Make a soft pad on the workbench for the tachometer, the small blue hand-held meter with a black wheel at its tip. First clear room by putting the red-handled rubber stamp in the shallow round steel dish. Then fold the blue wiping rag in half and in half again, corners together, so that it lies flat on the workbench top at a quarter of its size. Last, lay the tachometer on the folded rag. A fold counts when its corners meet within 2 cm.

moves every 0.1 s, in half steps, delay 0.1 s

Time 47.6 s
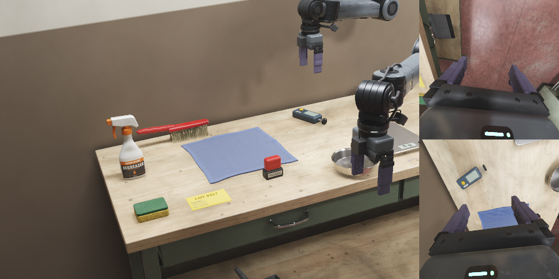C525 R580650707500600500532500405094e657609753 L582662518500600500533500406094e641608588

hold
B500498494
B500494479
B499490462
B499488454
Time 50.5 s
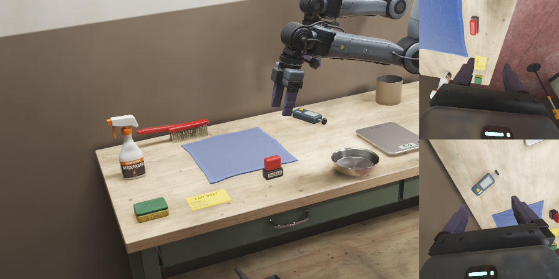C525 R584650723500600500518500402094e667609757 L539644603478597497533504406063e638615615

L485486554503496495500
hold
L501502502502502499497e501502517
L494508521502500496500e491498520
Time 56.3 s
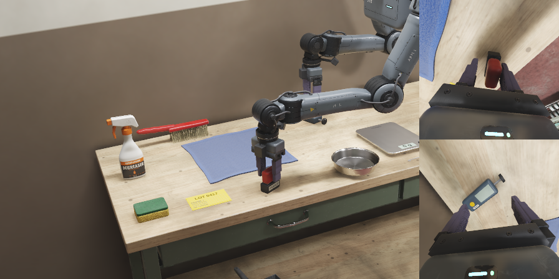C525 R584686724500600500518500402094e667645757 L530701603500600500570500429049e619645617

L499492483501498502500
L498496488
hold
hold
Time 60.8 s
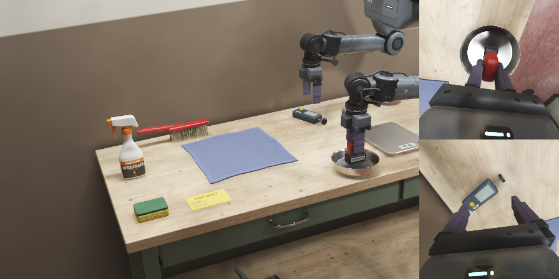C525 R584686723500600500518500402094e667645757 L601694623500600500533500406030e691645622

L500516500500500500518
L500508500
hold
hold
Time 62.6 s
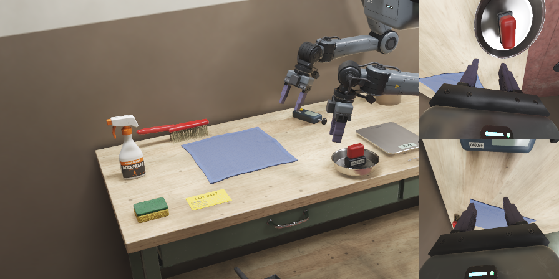C525 R558689715459590485576525441058e660645766 L584686632481598502486499401043e682649621

R420512472527438511500 L408520549488572510500
R422510474530438509491 L408520549486572509500
R423510475529438504500 L407518547485572504500
R430512477528440500496 L413518545486568501496
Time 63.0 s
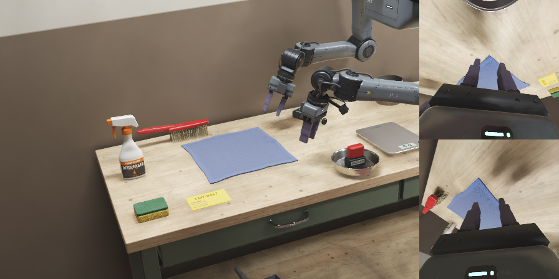C525 R540692709458590485591541491040e638650764 L563690643475597505436488424040e663653623

R445516480523450494500 L434520536487556497500
R461520488518466488500 L456526525489542493500
R480538491515482480500 L476540515492522491500
R486550496513496474500 L484550508496506485500
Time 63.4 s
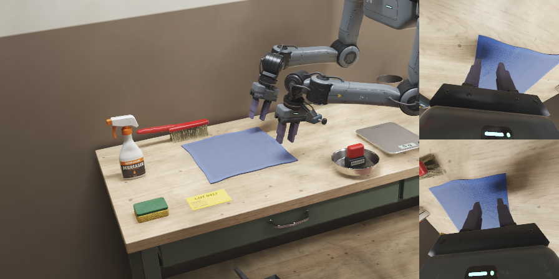C525 R527695705468594488588535532036e620652752 L547695651480598505410484460036e643652625

R490544500515502462500 L491546502493500475500
R496528501516502453500 L496532501492500471500
R501512494510500468500 L497514500495500481500
hold
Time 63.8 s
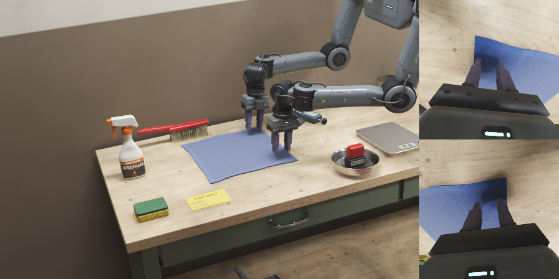C525 R525705704495600498593506536036e607649735 L545705652497600501407497464036e632650628

R507502505503500497500
hold
hold
hold
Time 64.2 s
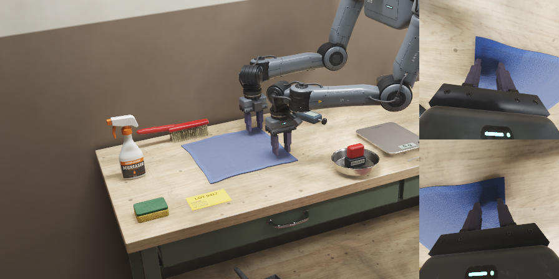C525 R526705704500600500593500537036e604648733 L545705652500600500407500464036e631649629

hold
R500510500 L500510500
R499520498498500501500 L500518500500498497500
R500524500 L502522499
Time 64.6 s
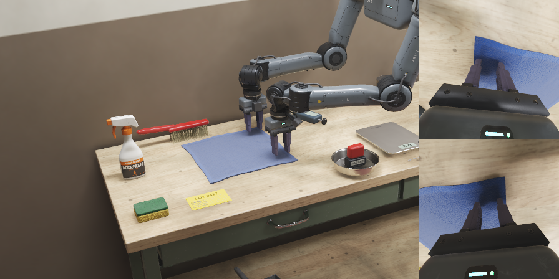C525 R525706704500600500593500537036e604648733 L545706652500600500407500464036e630649628

R501522502 L501520502
R500514500 L500514500
R500508500 L500508500
hold
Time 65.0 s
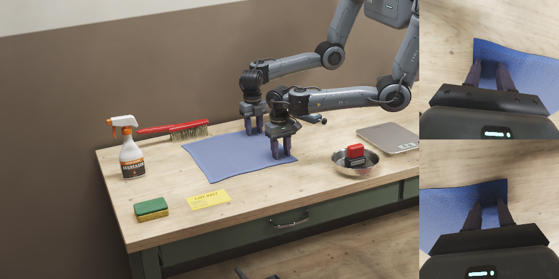C525 R525710704499600500593501537036e603647736 L545710652501600500407501463036e630649628

hold
R508506501 L507506502
R515506503 L515506503
R528506506 L529506507
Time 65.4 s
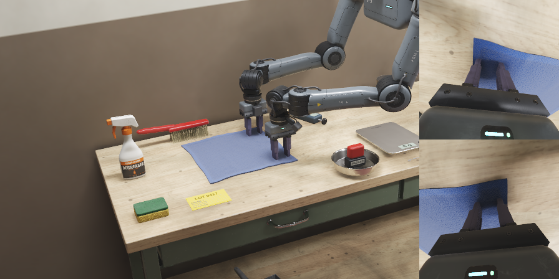C525 R526710704499600500593501537036e604648736 L545710652501600500407501463036e630649627

R542506510 L543506509
R550506511 L549506509
R552506509 L552506509
R552506509 L552506509
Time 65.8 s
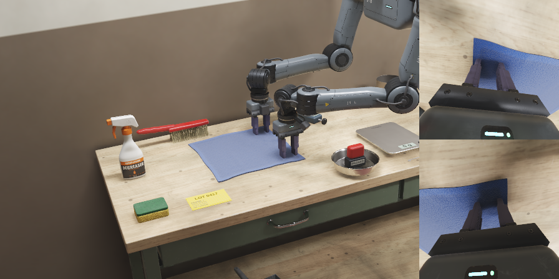C525 R533710706499600500593501537036e611650736 L553710654500600500407500463036e636651627

R553506511 L553506511
R551506512500500497500 L553506511
R551506512 L553506511
R553506511 L552506509
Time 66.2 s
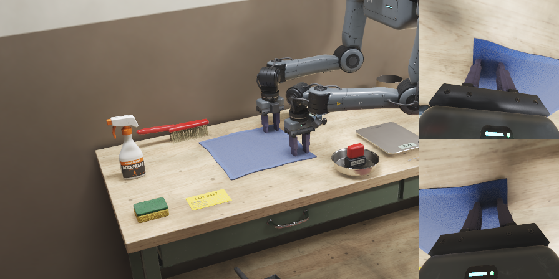C525 R543710708499600499593501537036e621652736 L563710656500600500407500463036e646652627

R553506511 L552506509
R549504512 L549506509
R544504510 L544506510
R535506508 L535506508
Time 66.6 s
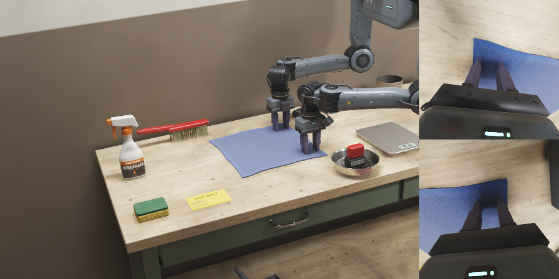C525 R553710710500600500593501537036e631653735 L572710658500600500407500463036e654653625

R522504505 L524506504
R513504503 L514506501
hold
hold
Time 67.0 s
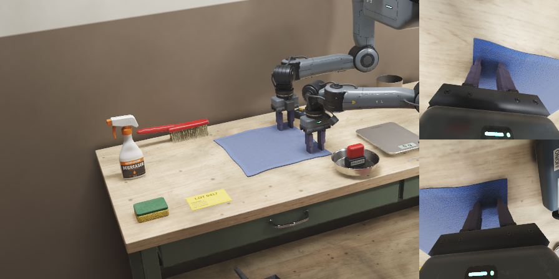C525 R556710711500600500593501537036e636653736 L576710659500600500407500463036e658653624

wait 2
Re510500512
hold
Re514500517
R504502502 L504504499
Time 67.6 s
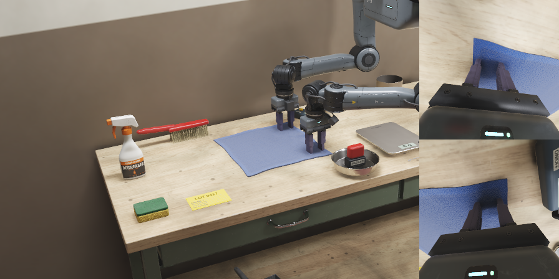C525 R556710711500600500593500537036e637653737 L576710659500600500407500463036e658653624

R504492502 L504492499
R500476500 L502478499
R484458493 L484458493
R460448486 L460448486
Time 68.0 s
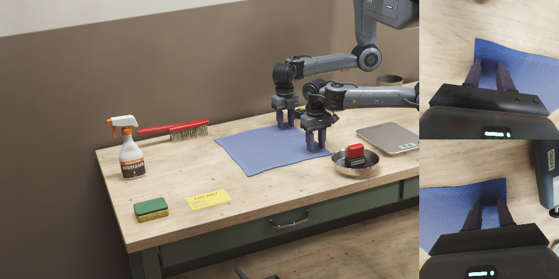C525 R557707711500600500593500537036e639653736 L576708659501600500407501463036e658653626

R429464473e438498478 L429466473
R407488465e408496498 L406488463
R396498461 L395498460
R395500460 L395500460
